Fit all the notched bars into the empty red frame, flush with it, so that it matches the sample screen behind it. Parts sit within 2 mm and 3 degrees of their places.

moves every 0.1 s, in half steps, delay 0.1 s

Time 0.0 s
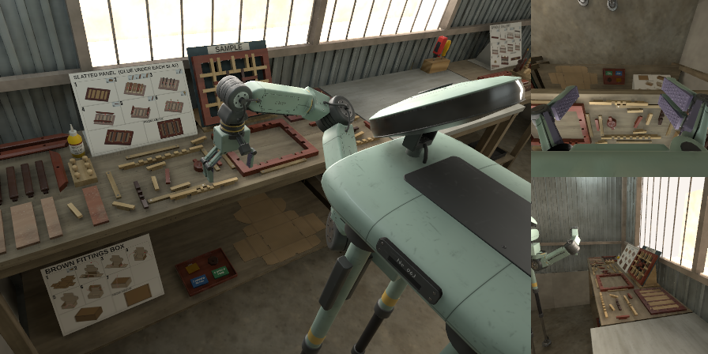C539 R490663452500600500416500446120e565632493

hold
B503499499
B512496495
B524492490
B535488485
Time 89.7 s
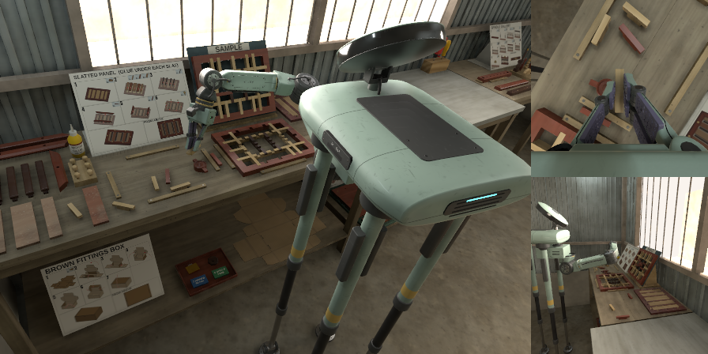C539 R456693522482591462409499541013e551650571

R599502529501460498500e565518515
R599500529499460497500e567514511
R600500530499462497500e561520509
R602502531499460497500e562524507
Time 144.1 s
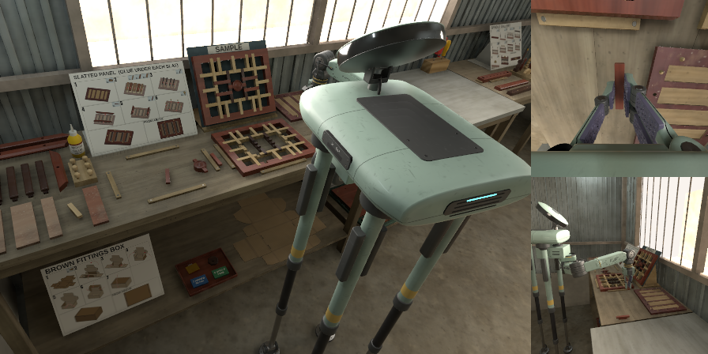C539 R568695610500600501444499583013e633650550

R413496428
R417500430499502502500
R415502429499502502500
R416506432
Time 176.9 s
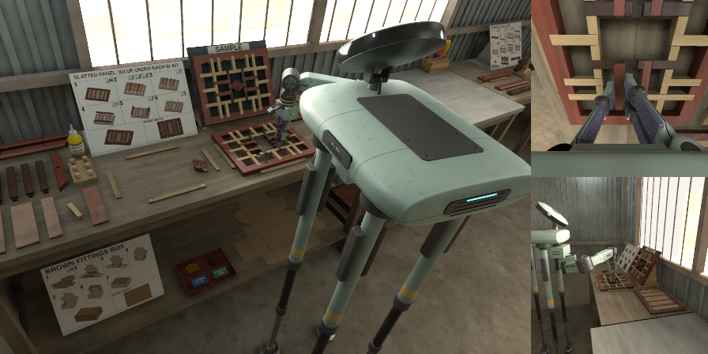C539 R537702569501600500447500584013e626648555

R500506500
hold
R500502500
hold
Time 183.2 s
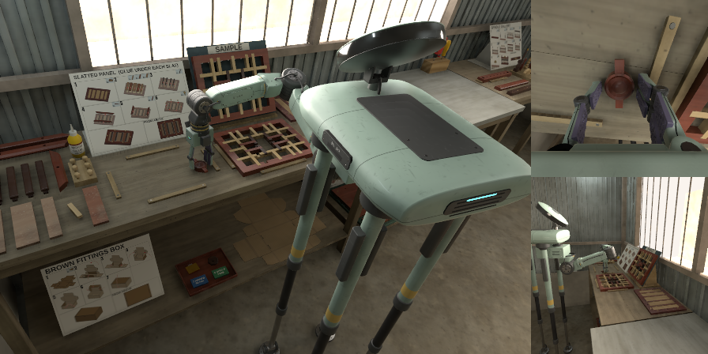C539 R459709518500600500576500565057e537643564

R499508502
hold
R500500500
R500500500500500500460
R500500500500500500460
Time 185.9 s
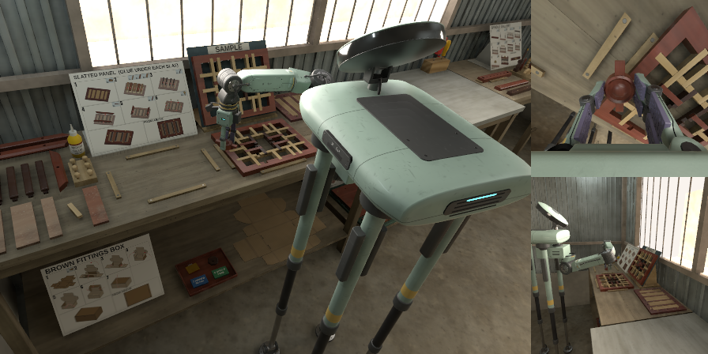C539 R483695537499600500527500596046e564645572

R555500543501462498500
R557500544501462498500
R555500543501462498500e567502496
R555502543499462497500e573494492
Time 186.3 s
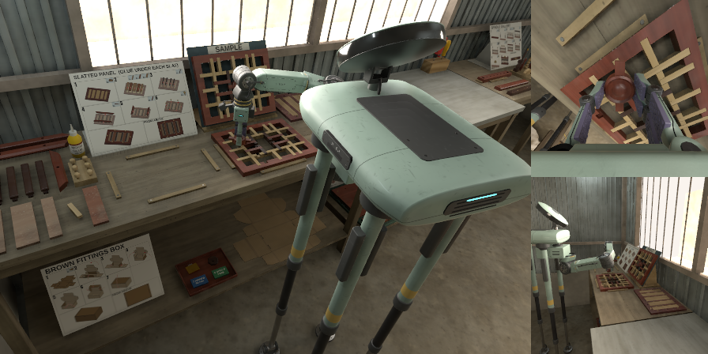C539 R495694546500600500499500600046e578650574

R557502544498462499500e570498489
R556502541500462500500e570494484
R555506543501460498500e567502485
R554508542501462498500e560512486
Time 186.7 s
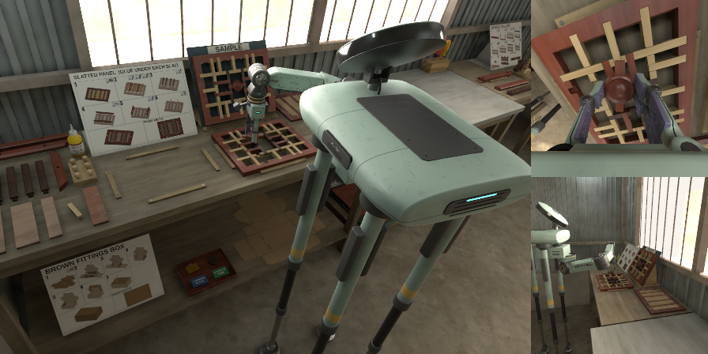C539 R509695557500600500467500594046e597649570

R552514542500464500500e561502480
R546518535500468500500e554498480
R532522522501480498500
R517522512501492498500
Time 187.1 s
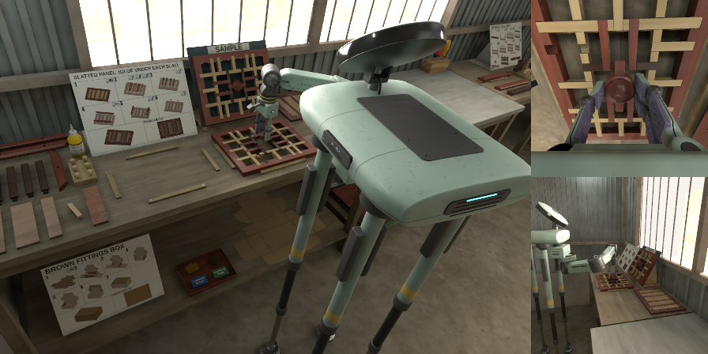C539 R518698564500600500447500585046e607650567

R506520507
R501514503
R500510500
R498508499
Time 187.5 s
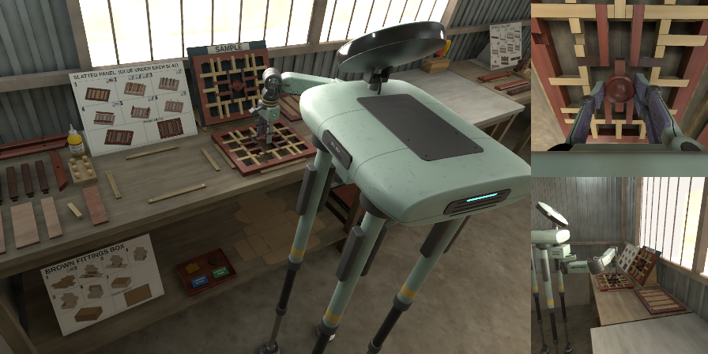C539 R519702565501600500446500584046e609652567

R500506500
R500504500
R500502500
hold
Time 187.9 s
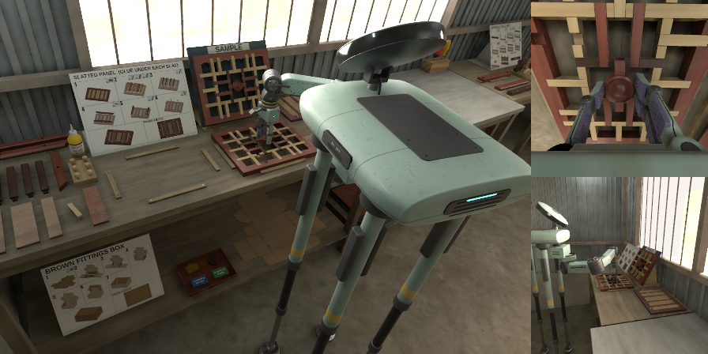C539 R519704565501600500446500584046e609653567

hold
R501504498
R501510498
R501512498
R500512500
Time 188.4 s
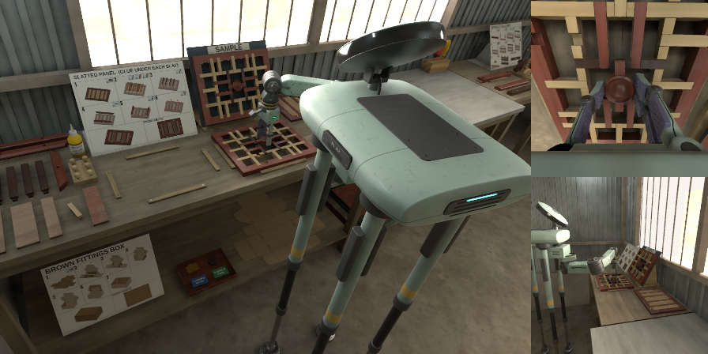C539 R519705565501600500446500584046e609654567

R500510500
R500508500
R500510500
R500510500
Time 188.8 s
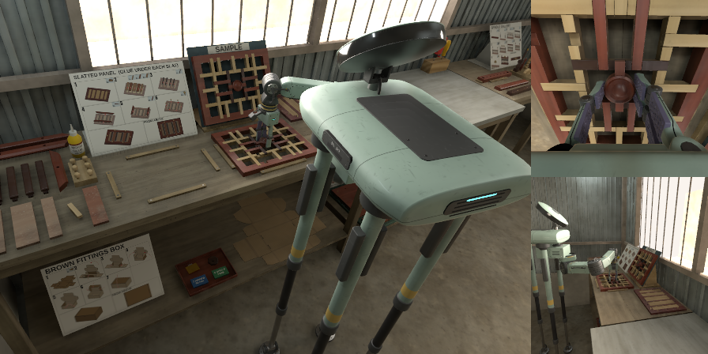C539 R519707565501600500446500584046e609655567

R500510500
R500508500
hold
R500502500
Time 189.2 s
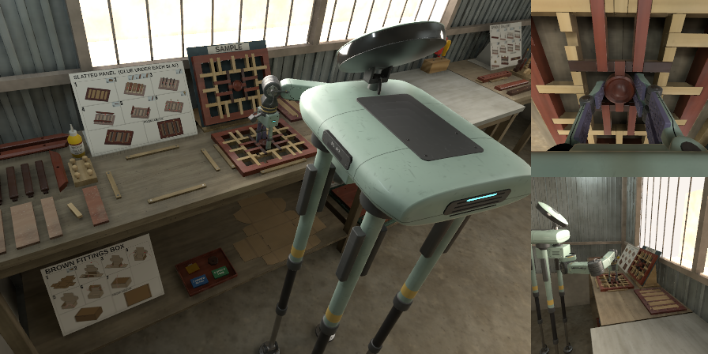C539 R519709565501600500446500584046e609656567

hold
hold
R500502500500500500511
hold
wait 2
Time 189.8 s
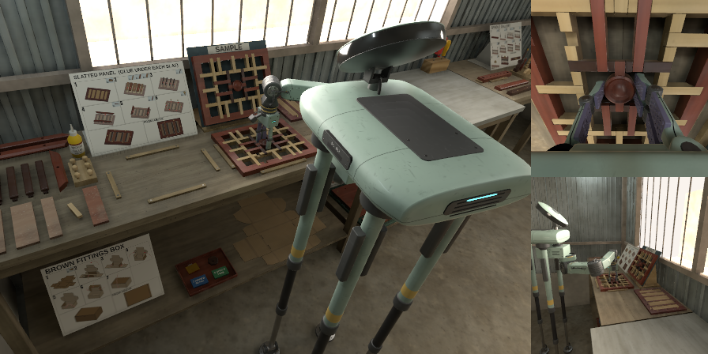C539 R519709565500600500446500584049e609656567

hold
hold
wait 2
R500478500
R500456500
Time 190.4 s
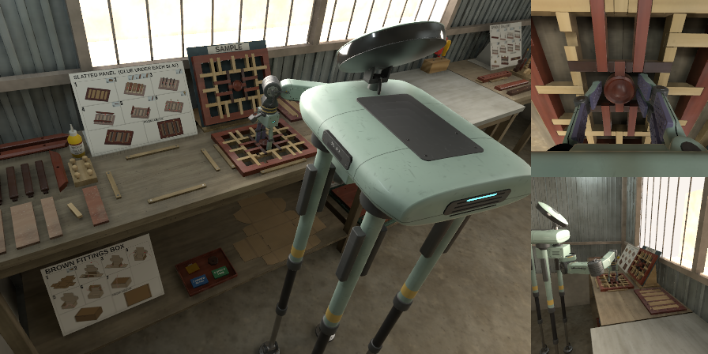C539 R519709564500600500446500584057e609655567

R500444500
R500444500
R500444500
R500448500
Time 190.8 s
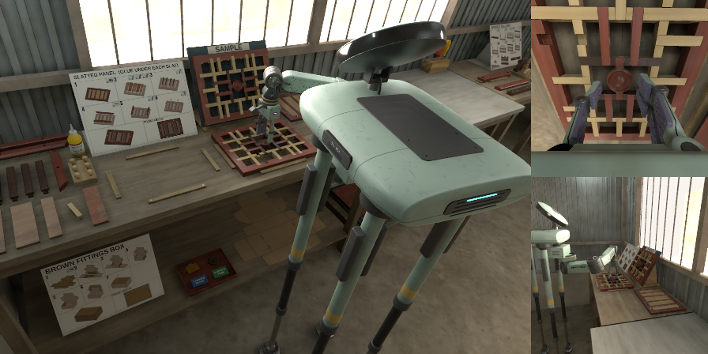C539 R519699565500600500446500584057e609651566

R498468499
hold
hold
hold
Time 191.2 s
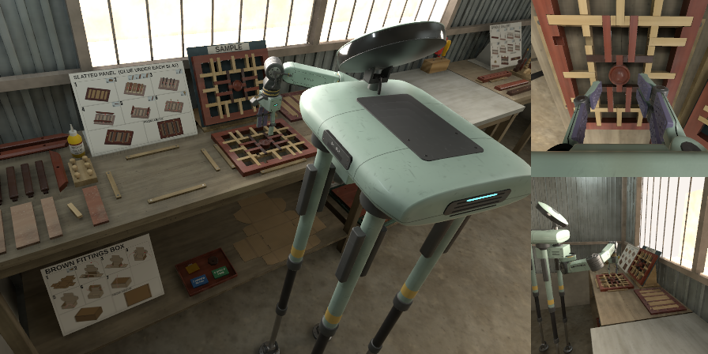C539 R519691564500600500446500584057e608647566

B499501501
B499505506
B498514516
B497523527
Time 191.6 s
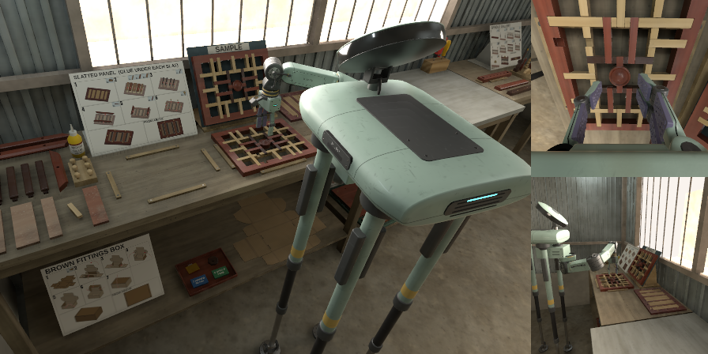C539 R518691564500600500445500584057e606647565

B496530535
B495534540
B494534540
B495530537
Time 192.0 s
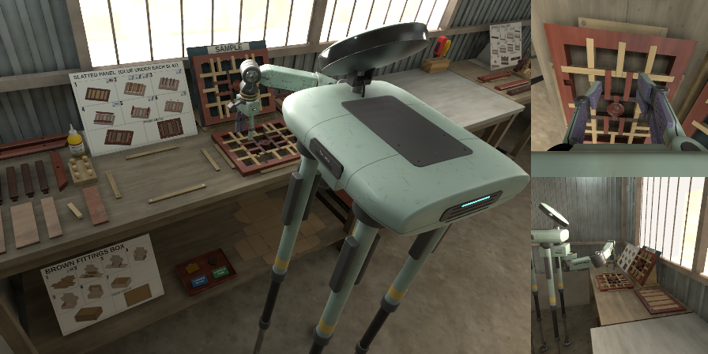C539 R495692549500600500437500578057e583647560

B496524529
B498515518
hold
hold
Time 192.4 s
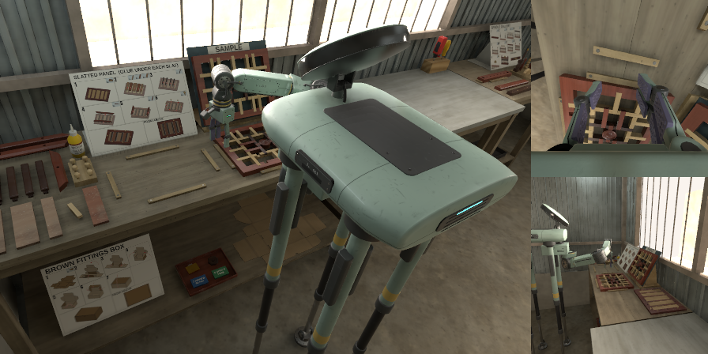C539 R475692534501600500431500572057e562647553

hold
hold
hold
hold
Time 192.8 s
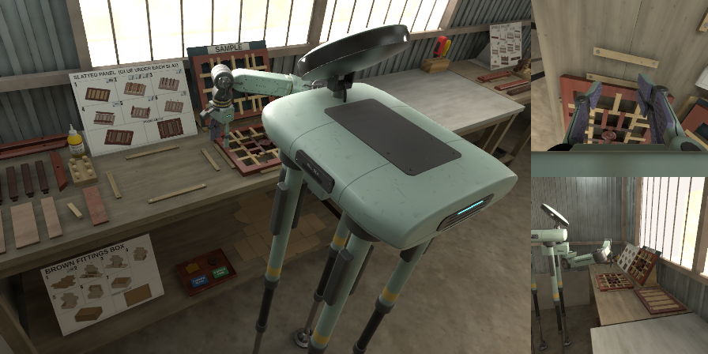C539 R476692535500600500431500572057e563647553

R497500498500500500465
R480500484499504502500
R460500466499510502500
R442500451498520503500
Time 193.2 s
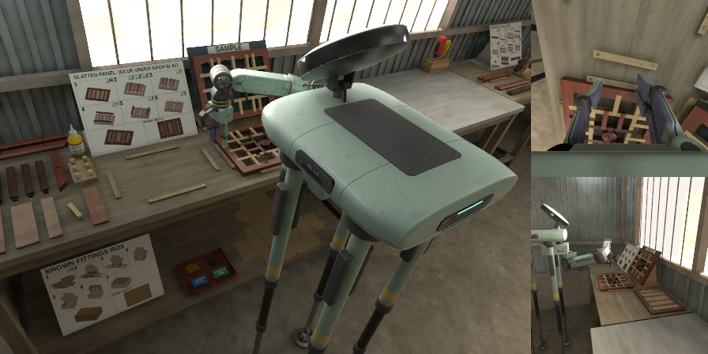C539 R473692532500600500432500574048e558646553

R426500438496528507500
R422500433493534510500
R422500433493536510500
R421500432495536511500
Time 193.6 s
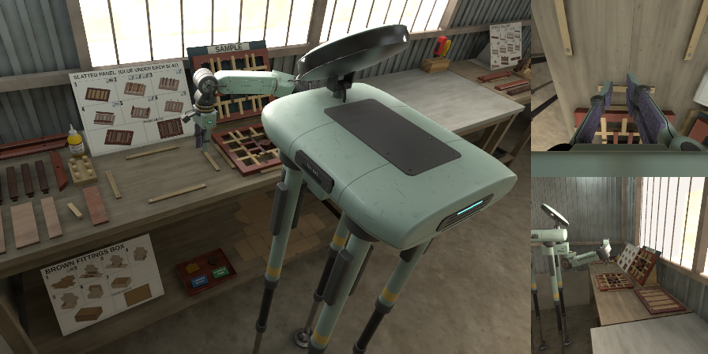C539 R457692519495600497450500586022e542641553

R419500430495536511500e420498494
R421500434495534511500e417514494
R420502433497534512500e416502484
R418500432499536512500e414504480
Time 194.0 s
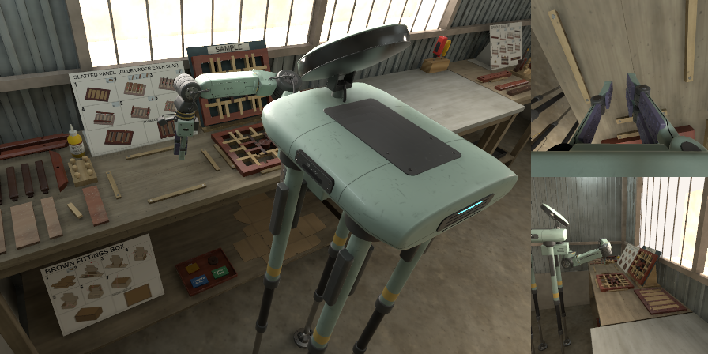C539 R440692504487599496474500597022e524641550

R422500433499536512500e412510476
R421500432499536512500e415500469
R420500433499536512500e417490458
R420500433499536512500e411508456
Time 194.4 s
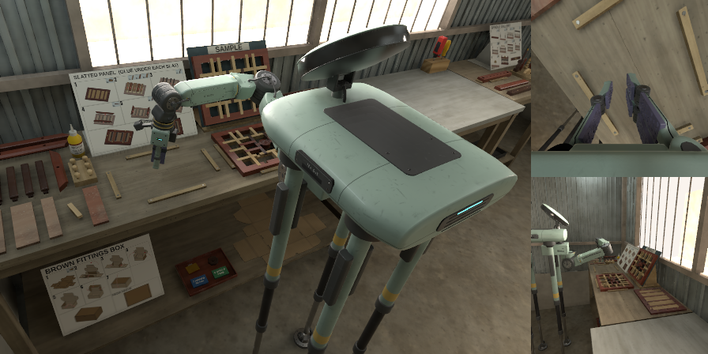C539 R425692491480598500497500600022e509641546

R421500434501534513500e413510450
R420502433502534511500e416496438
R421500434504536512500e421484427
R420498433504536512500e420504426
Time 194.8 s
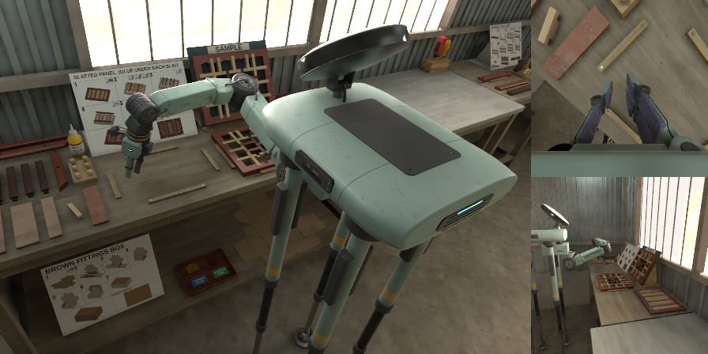C539 R408692477474596506523500597022e490641534

R422500437504534512500e419518420
R421504434505536511500e424514409
R421504434507536512500e430506400
R425506439508532510500
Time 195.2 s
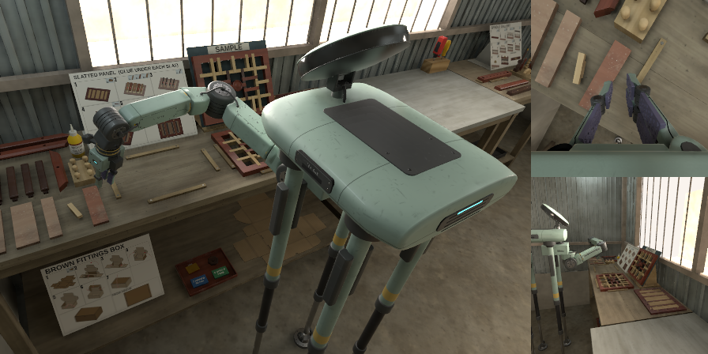C539 R391693462470594517549500587022e473643516

R432512444506530509500
R444518455504522508500
R456522465504514505500
R474522482502506504500
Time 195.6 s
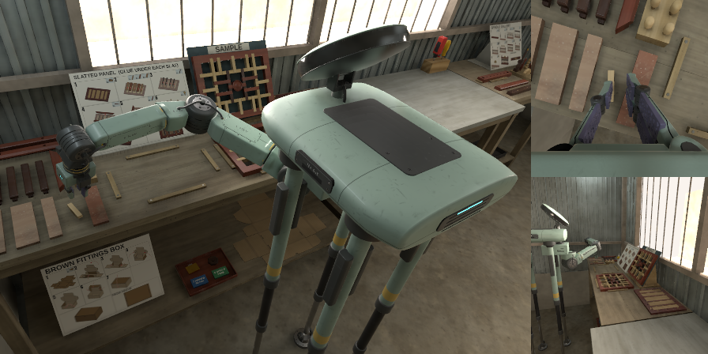C539 R376695450470591527566500575022e461645494

R488522492501502503500
R497516501
R499510502
hold
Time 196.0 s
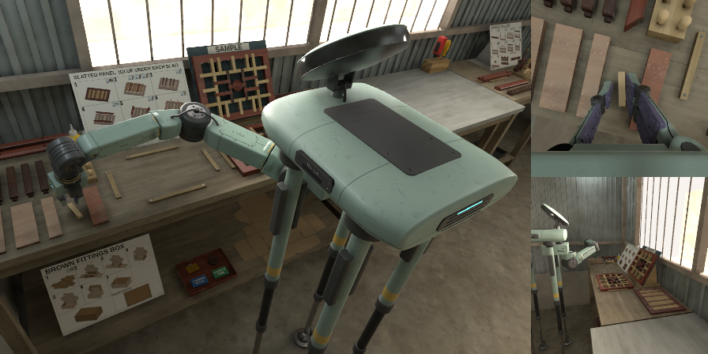C539 R373699447469591529569500573022e459648489

hold
hold
hold
R502512504500498500500
R504526508500494500500
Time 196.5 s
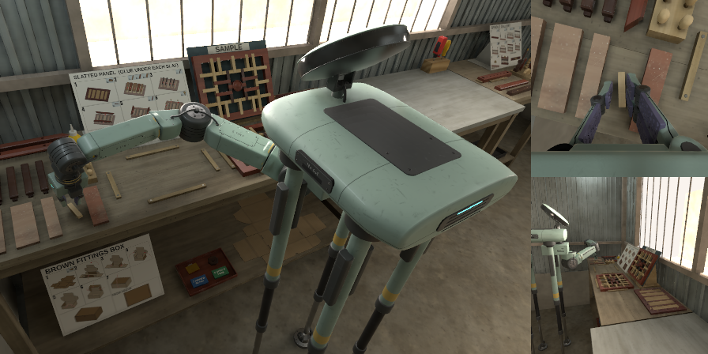C539 R373701447469591529568500573022e459649490

R503534507
R501532503
R501524498
R501516498
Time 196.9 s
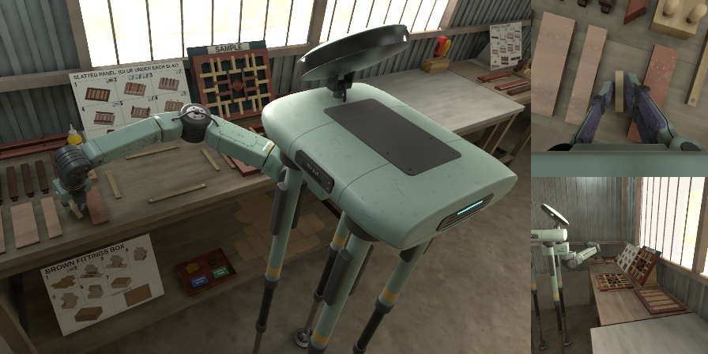C539 R373707448469591528567500574022e459651492

hold
R500502500
R500500500500500500478
hold
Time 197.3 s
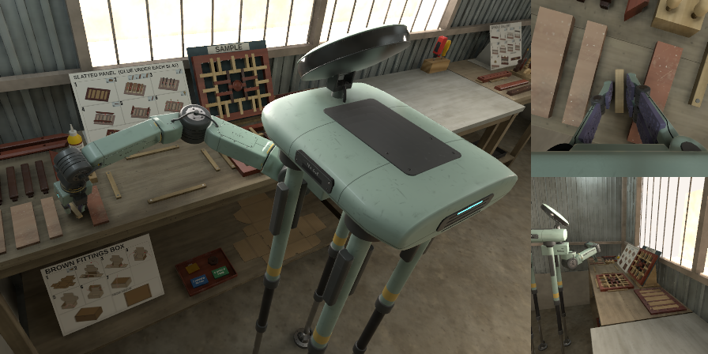C539 R373708448468591528567500575022e459652492

hold
hold
hold
hold
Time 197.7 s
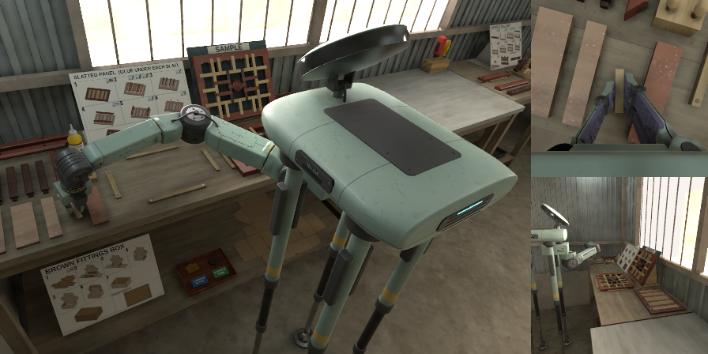C539 R373708448468591528567500575013e459652492

hold
hold
hold
hold
R500472500
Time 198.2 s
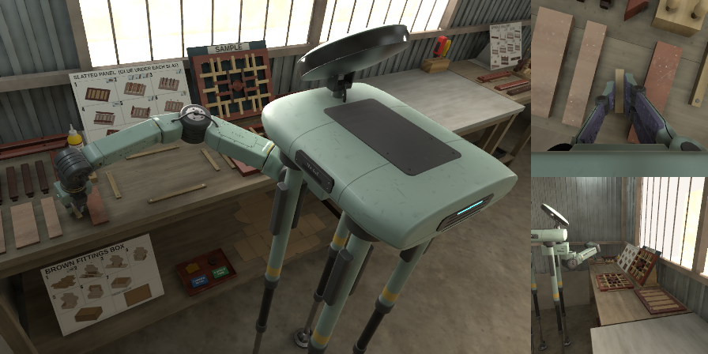C539 R373708448468591528567500575013e459652492

R505446503500498500500
R526436515500488500500
R549448531500476500500
R560462540500468500500
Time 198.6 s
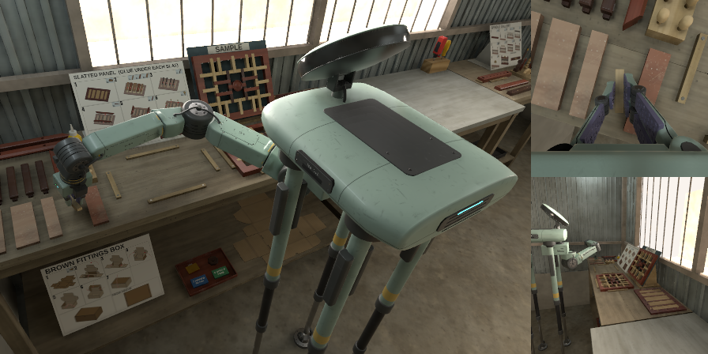C539 R375699449467590527564500577013e461647495

R562478540499464497500
R562490537499464497500
R562494537501462498500
R563498538501462498500
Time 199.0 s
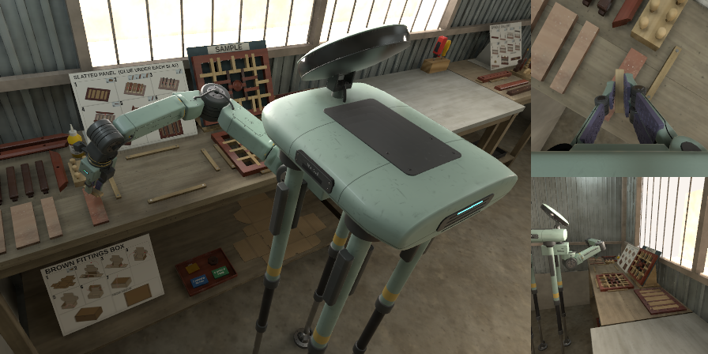C539 R390693459460590517539500592013e475642519

R563500538499462497500
R561500539498462499500
R562500540498462499500
R565502539499462497500
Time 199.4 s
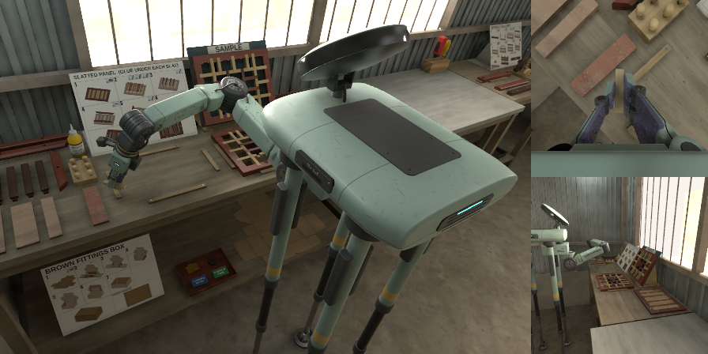C539 R402693466457590507515500599013e486643531

R563502538499462497500
R562502537500462500500
R563500538500462500500e573538549
R563500538499462497500
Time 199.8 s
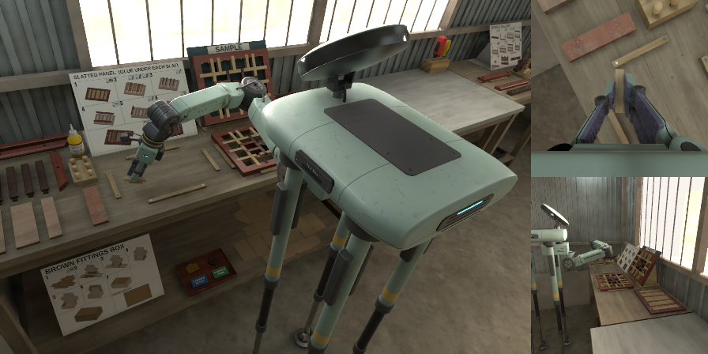C539 R416693474457590494486500599013e502648545

R561502539499462497500
R562502540500462500500
R563502538500462500500
R565500539499462497500
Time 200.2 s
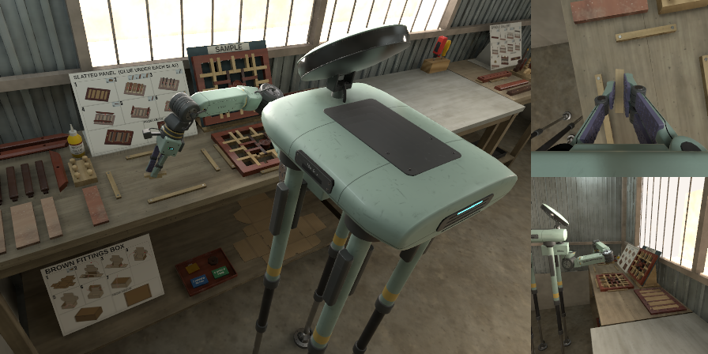C539 R429693483461590483459500591013e519657553

R563500538499462497500
R563502538501462498500
R563502538501462498500
R563500538499462497500
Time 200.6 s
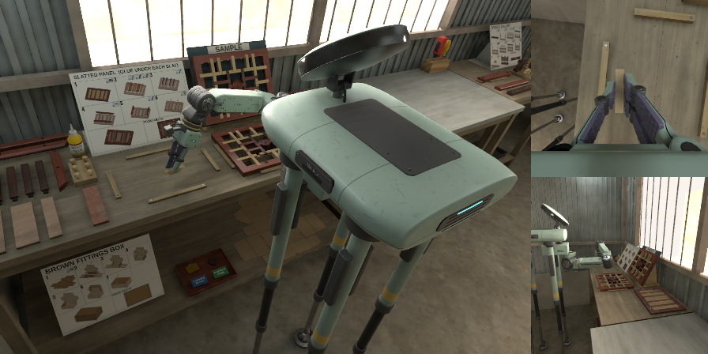C539 R444693491467590473435499576013e534666558

R563502538499462497500e551544503
R564502541501462498500e546542500
R562502540501460498500
R563500538499460497500
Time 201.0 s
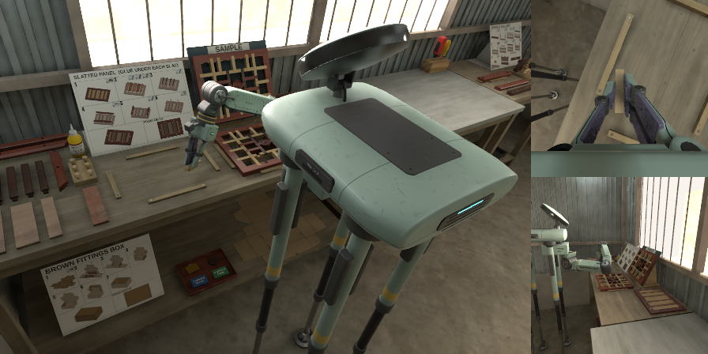C539 R459693501477591464414499552013e548677558

R563500538499462497500
R564502541501462498500e549498495
R564502541501462498500e562472494
R563500538501462498500e562456491
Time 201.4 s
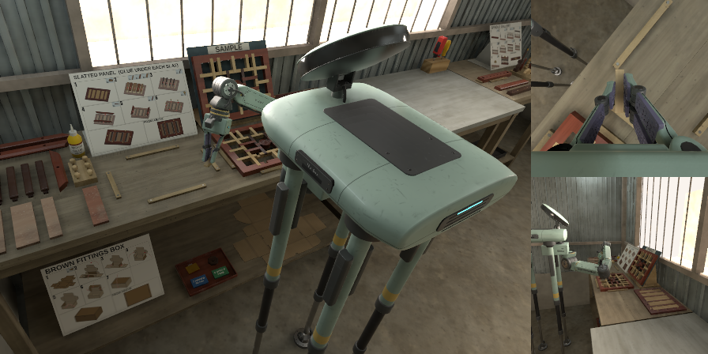C539 R471693508487590459404499528013e556679557

R563500538501462498500e558454489
R564500541501462498500e556450485
R564500541498464499500e558452482
R562500540500464500500e551448479
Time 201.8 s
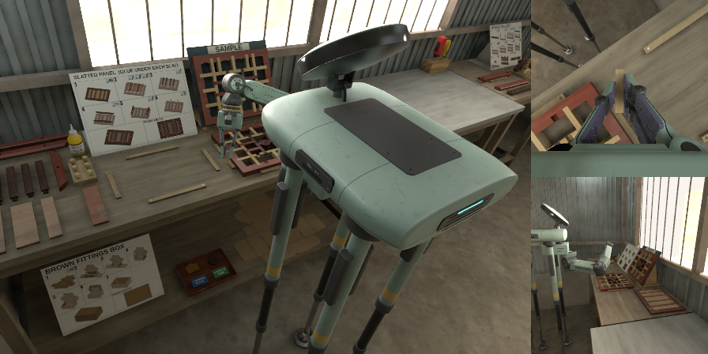C539 R486693517500591458400500500013e569670554

R565500539501462498500e546450478
R563502538501460498500e539454478
R562504540501462498500e538452475
R564506541500462500500e539450471
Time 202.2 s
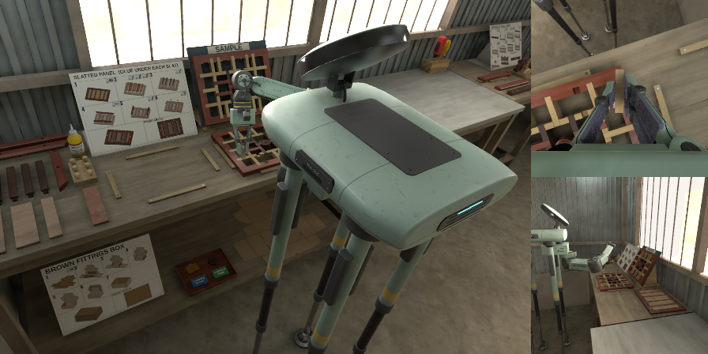C539 R499693525511591459404500472013e580660550

R564508541500464500500e539450468
R556514535501472498500e536454469
R547518530503482499500e530452467
R531520519502490501500e520464475
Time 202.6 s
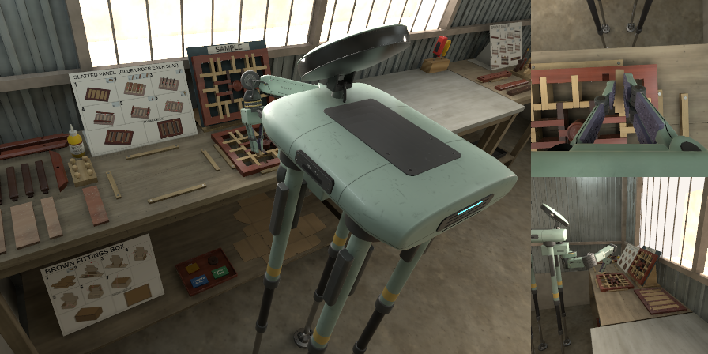C539 R513695534521590463414500449013e589650543

R514518507500496500500e509480487
R505516503e502494497
R499514502
R500512500
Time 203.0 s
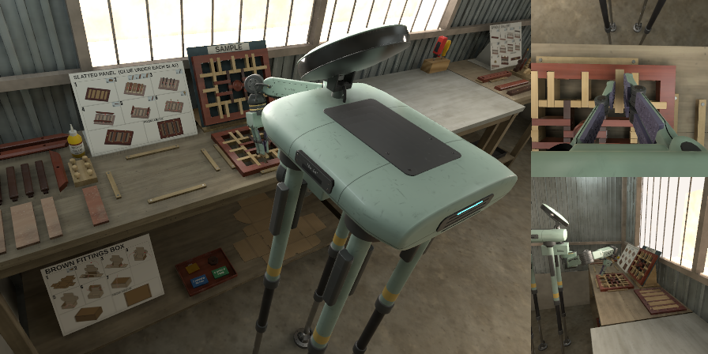C539 R517699536523590464416500445013e592645540

R500508500
R500506500
hold
R500504500
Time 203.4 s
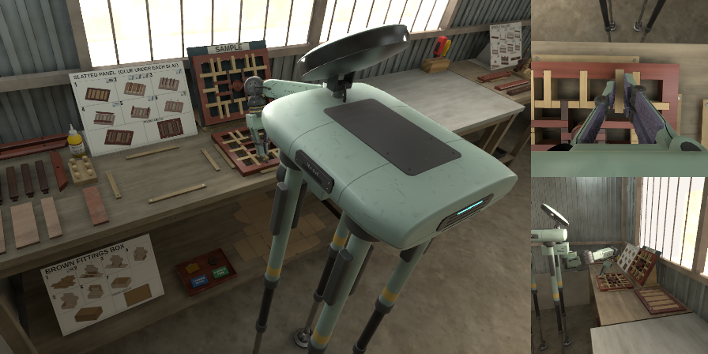C539 R517701536523591464416500445013e592646540

hold
R500502500
hold
R500502500
hold
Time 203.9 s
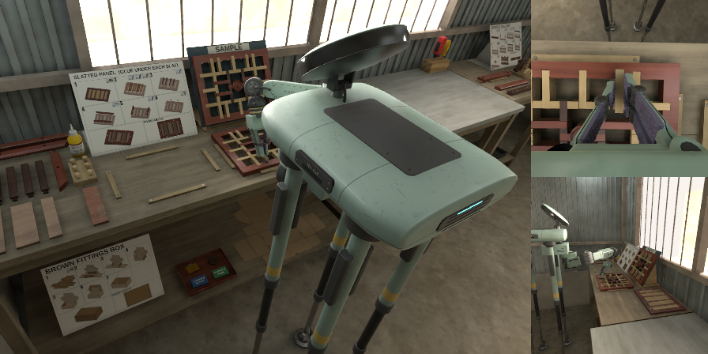C539 R517702536523590464416500445013e592646540

hold
hold
R500504500
R500508500
R500512500
